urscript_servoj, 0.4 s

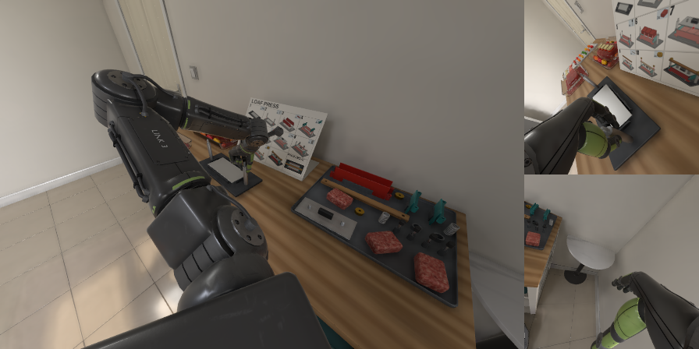R joints 155 72 -91 123 -68 107 -126, 279 -287 365, 0 0 -100, 100 0 0, 96, tips 15 -12 123, 21 106 124, 4 106 125, -13 107 122, -28 104 102. L joints 44 127 -66 118 69 -76 111, 172 640 97, -1 1 -100, 26 -97 -1, 10, tips 17 -35 124, 24 -59 125, 6 -60 125, -10 -40 64, -21 -39 57. Torso joints 396. Base. Head 71 37. Camera 48 82 499, 26 75 -60, 94 -33 0
servoj([2.7085, 1.2619, -1.5832, 2.1456, -1.1853, 1.8671, -2.2013]) # right
rq_move(0) # right
set_thumb([0.015, -0.012, 0.123]) # right
set_index([0.021, 0.106, 0.124]) # right
set_middle([0.004, 0.106, 0.125]) # right
set_ring([-0.013, 0.107, 0.122]) # right
set_little([-0.028, 0.104, 0.102]) # right
servoj([0.7599, 2.2239, -1.1461, 2.0652, 1.2034, -1.3181, 1.9439]) # left
rq_move(230) # left
set_thumb([0.017, -0.035, 0.124]) # left
set_index([0.024, -0.059, 0.125]) # left
set_middle([0.006, -0.060, 0.125]) # left
set_ring([-0.010, -0.040, 0.064]) # left
set_little([-0.021, -0.039, 0.057]) # left
set_torso([0.396])
set_base([0.000, 0.000, 0.0000])
set_head([1.2369, 0.6495])

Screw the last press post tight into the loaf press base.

servoj([0.8724, 2.4155, -1.3628, 2.0760, 1.2378, -0.6919, 1.1334]) # left
rq_move(255) # left
set_thumb([0.017, -0.053, 0.117]) # left
set_index([0.023, -0.053, 0.123]) # left
set_middle([0.006, -0.051, 0.121]) # left
set_ring([-0.010, -0.040, 0.059]) # left
set_little([-0.021, -0.039, 0.055]) # left
set_base([0.000, 0.000, 0.0002])
